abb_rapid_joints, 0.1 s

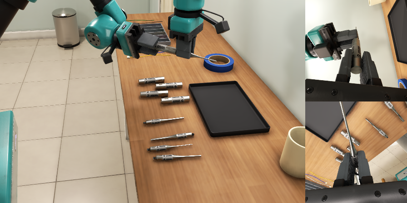R joints -31 44 84 -19 63 91, 641 25 196, 1 1 -100, -76 -64 -1, 11. L joints 7 31 120 114 60 80, 579 101 190, 64 -77 0, 31 26 -91, 18. Camera 303 -650 545, 28 78 -56, 94 -34 1
T_ROB_R: MoveAbsJ [-31.2,43.8,84.3,-19.1,63.4,91.3], vmax, fine, tool0;
T_ROB_R: g_MoveTo 11.3;
T_ROB_L: MoveAbsJ [6.7,31.4,119.6,114.0,60.0,80.4], vmax, fine, tool0;
T_ROB_L: g_MoveTo 18.4;

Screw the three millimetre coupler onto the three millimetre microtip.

T_ROB_R: MoveAbsJ [-31.1,43.8,84.1,-18.8,63.6,91.0], vmax, fine, tool0;
T_ROB_R: g_MoveTo 0.2;
T_ROB_L: MoveAbsJ [6.9,31.8,119.5,114.2,61.1,54.0], vmax, fine, tool0;
T_ROB_L: g_MoveTo 10.2;
